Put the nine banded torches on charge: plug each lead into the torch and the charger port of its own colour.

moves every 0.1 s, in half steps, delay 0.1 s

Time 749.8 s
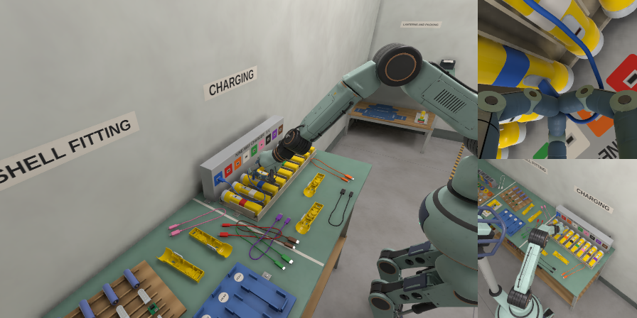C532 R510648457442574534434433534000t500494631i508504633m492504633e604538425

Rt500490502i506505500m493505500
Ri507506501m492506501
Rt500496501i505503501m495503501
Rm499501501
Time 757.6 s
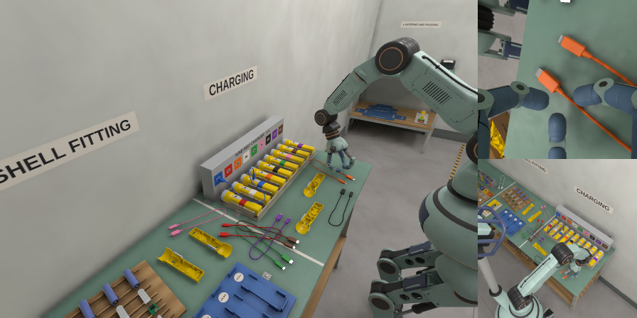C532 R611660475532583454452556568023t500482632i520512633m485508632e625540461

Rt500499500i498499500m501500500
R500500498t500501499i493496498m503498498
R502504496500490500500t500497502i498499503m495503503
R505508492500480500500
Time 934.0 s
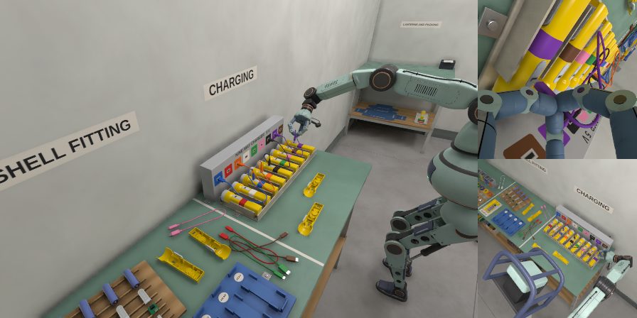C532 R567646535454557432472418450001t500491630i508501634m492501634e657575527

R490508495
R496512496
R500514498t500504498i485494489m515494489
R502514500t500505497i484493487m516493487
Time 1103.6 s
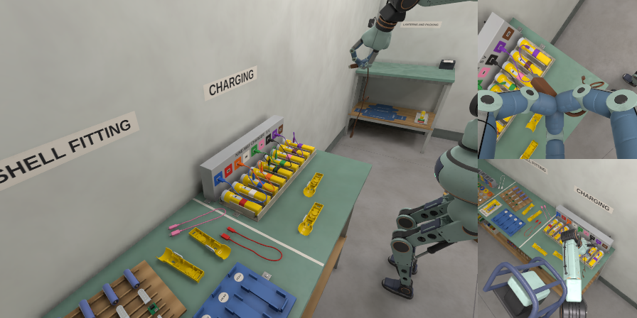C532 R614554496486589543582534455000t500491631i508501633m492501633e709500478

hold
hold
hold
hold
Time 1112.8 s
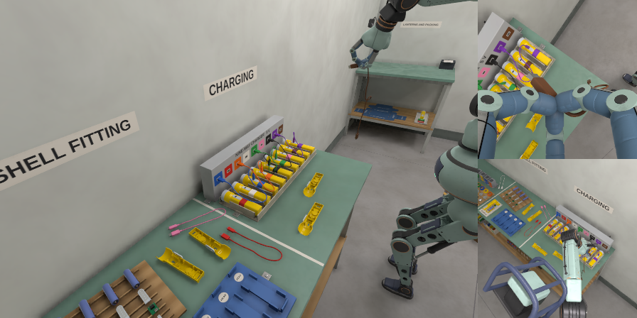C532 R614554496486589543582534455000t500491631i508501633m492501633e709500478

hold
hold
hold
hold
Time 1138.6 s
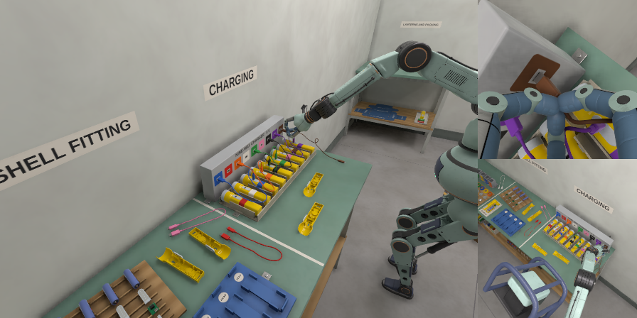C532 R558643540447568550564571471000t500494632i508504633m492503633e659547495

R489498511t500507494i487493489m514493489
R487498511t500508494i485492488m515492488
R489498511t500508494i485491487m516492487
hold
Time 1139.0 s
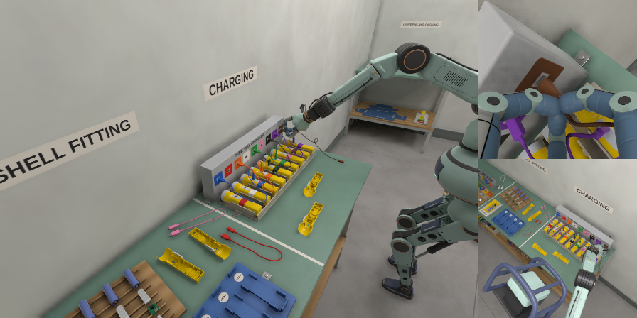C532 R556643541447569550564571471000t500495631i508505633m492505634e658548495

hold
hold
hold
hold
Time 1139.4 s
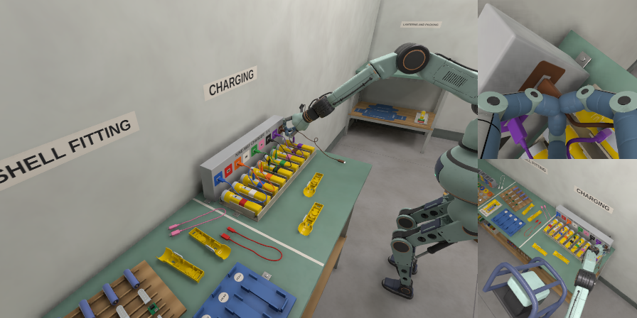C532 R556642542447568550564571471000t500495631i508505633m492505634e658549495

hold
hold
hold
R493500505
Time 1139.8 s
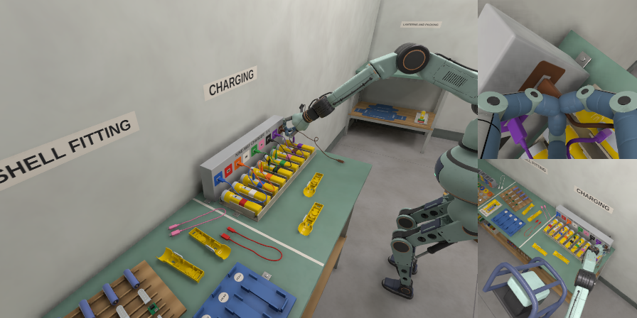C532 R556642542447568550564571471000t500495631i508505633m492505634e658549495

R493502505
R498502502
R502502498
R504502498
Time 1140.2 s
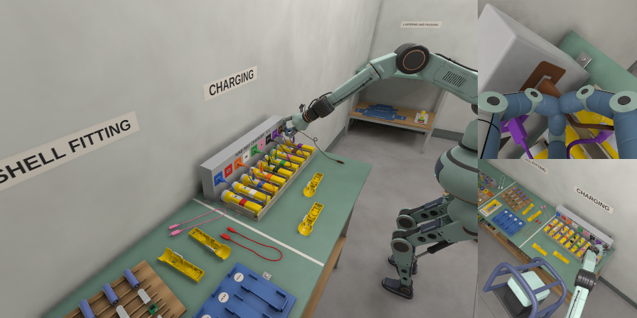C532 R556643542447568550564571471000t500495631i508505634m492504634e658548495

hold
hold
hold
hold
hold
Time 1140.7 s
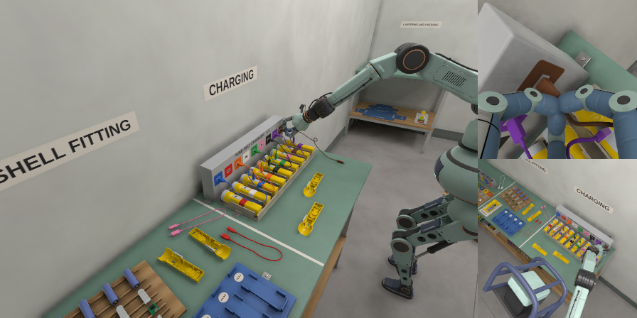C532 R556643541447568550564571471000t500494632i508504634m492504634e658548495

Rt500505495i488494490m512494490
Rt500497498i497499495m503499495
Rt500490501i505504498m495504498
Rt500490502i507505500m493506500
Ri508506501m493506501
Ri504503501m496503501
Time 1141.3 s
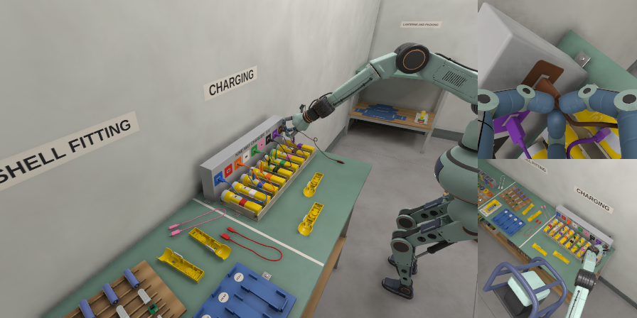C532 R556643541447568550564571471014t500485632i513507632m487507632e658548495

Rt500499500i501501500m499501500
R500498500
R511484489
R524468476
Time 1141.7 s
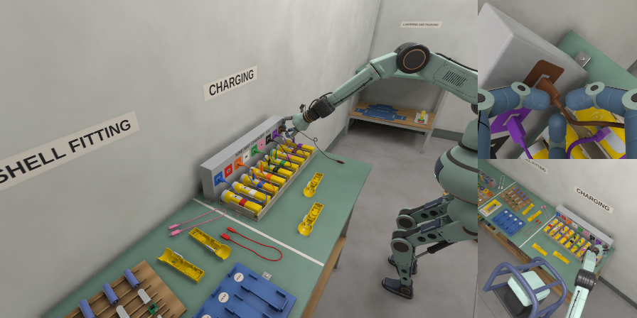C532 R557641541447568550564571471019t500483633i515509632m485509632e659546495

R537452465498504496500
R546442458495512489500
R555446455492520483500
R563456454488528479500
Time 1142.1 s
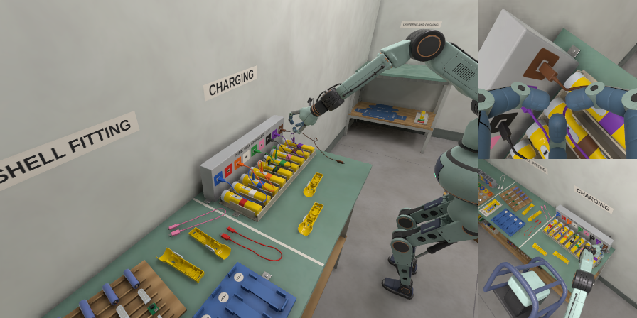C532 R566631534453572551565567466019t500483633i515509632m485509632e664537491

R554476465480538474500
R538492478474548473500
R529506487472554475500
R527508489472560481500
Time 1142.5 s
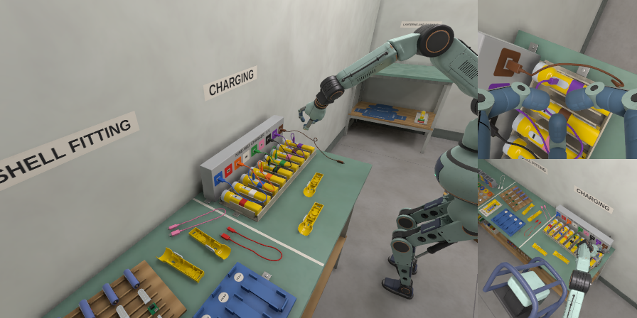C532 R577627527483585549560549437019t500483633i515509632m485509632e666533487

R527508491473562487500
R527508493475562492500
R525510494478562496500
R523510494482564500500
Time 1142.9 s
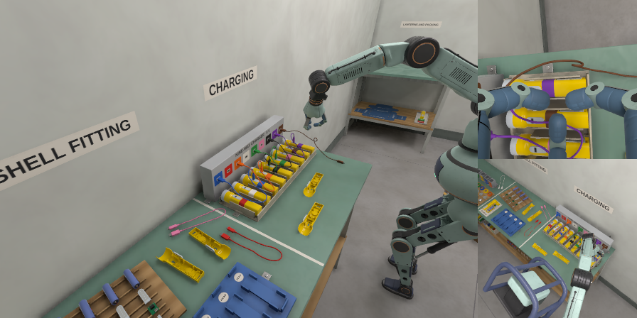C532 R585629524512595530521528406019t500483633i515509632m485509632e659544491

R523510494484566502500
R525510492487566505500
R525510494491564507500
R521510492493564507500
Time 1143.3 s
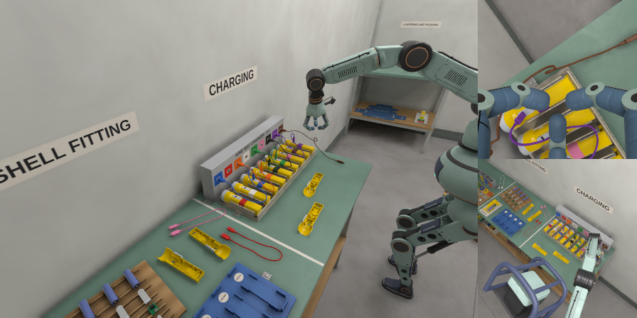C532 R590632522519597513472518406019t500483633i515509632m485509632e659546495

R521510490495566506500
R521510492500568504500
R519512492502566504500
R519514490504566502500
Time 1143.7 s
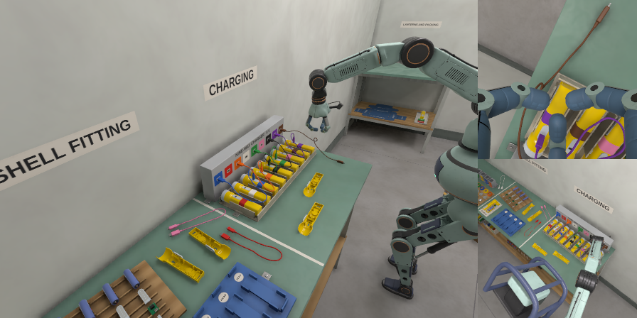C532 R594634520519598504433516428019t500483633i515509632m485509632e661544496

R519512490506566499500
R517512490506566497500
R515514489507566493500
R515516489507566491500
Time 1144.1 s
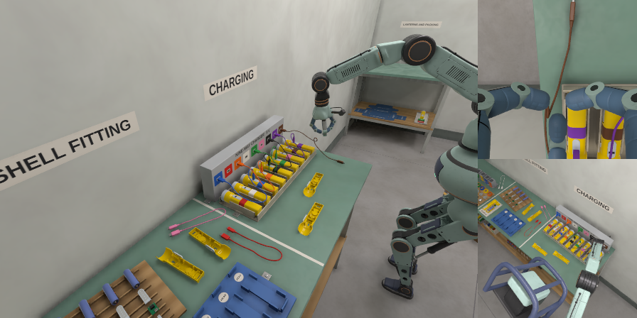C532 R598636518521598498407519470019t500483633i515509632m485509632e662542497

R515518487505566486500
R515518487504566484500
R511520489500562482500
R511522489498562478500
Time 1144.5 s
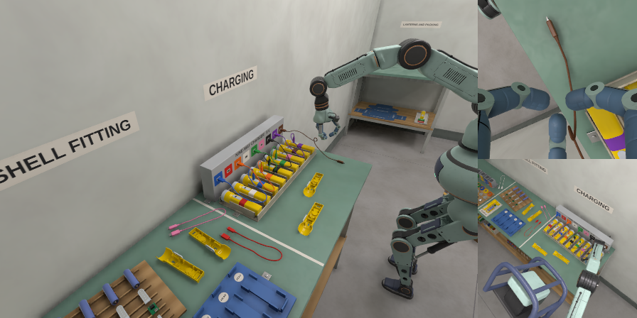C532 R602640515529595489407530519019t500483633i515509632m485509632e661545498

R511522491494558477500
R509522493492552479500
R507520493490542479500
R507518493488532483500
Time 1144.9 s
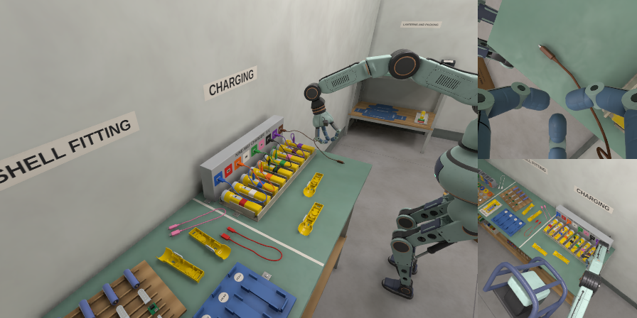C532 R604645512536589472429546553019t500483633i515509632m485509632e657555503

R505514494489524487500
R502510498493516491500
R502506500496508496500
hold
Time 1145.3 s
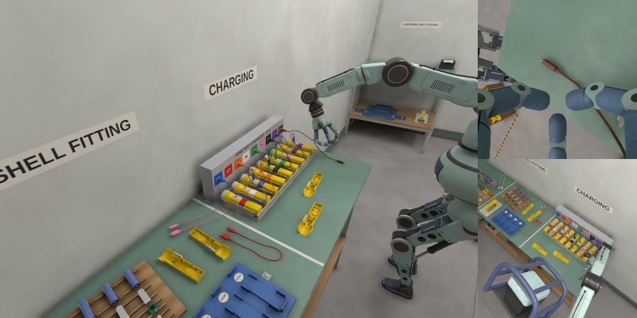C532 R605647511539583460443556560019t500483633i515509632m485509632e656563507

hold
R507510495
R511518487500498500500
R516526483500494502500
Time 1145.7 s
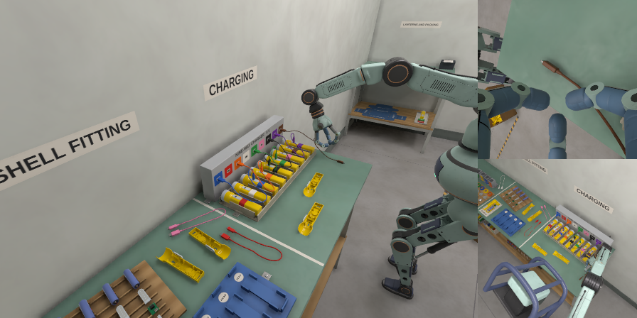C532 R606649510539583459443556560019t500483633i515509632m485509632e656563507

R518530482500492502500
R520534478502492500500
R522538476502492500500
R522538478500494500500
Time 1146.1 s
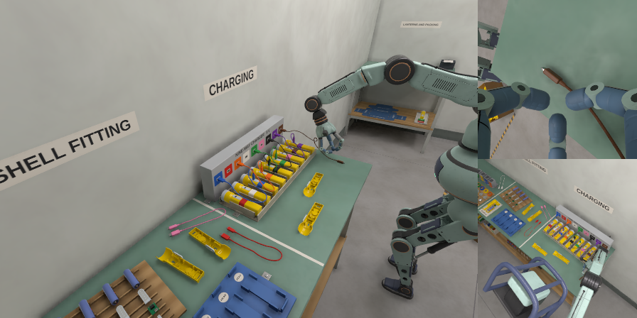C532 R611657505541583462439555556019t500483633i515509632m485509632e656560504

R520538482
R513536487
R507530493
R504524496
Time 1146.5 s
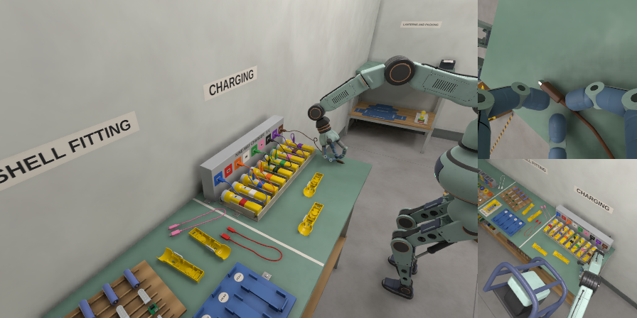C532 R614664502541583463438556556019t500483633i515509632m485509632e655561503

R502518498
hold
R502508498500498500500i500501501m500501501
R502508498
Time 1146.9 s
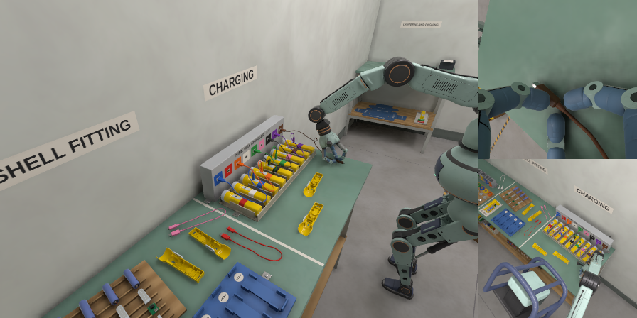C532 R614666502541584464437555556017t500483633i515507632m485507631e655562503

Ri500502502m501502502
Rt500505500i496500501m504500501
hold
Rt500499500i495499500m505499500
Rt500499500i495498500m505499500
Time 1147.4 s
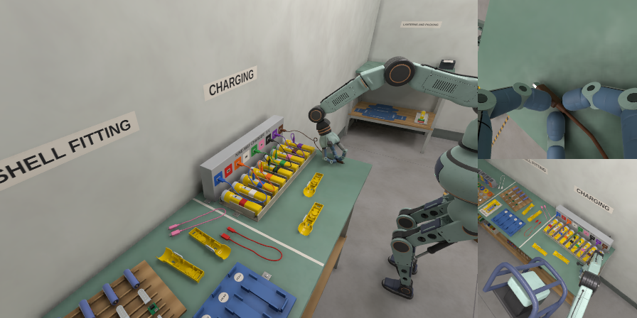C532 R614666502541584464437555555013t500485633i513507633m487506633e655562503

Ri496498500m505498500
Ri496499500m505499500
Ri496499500m500501500
Rt500501500i498500499m503500499
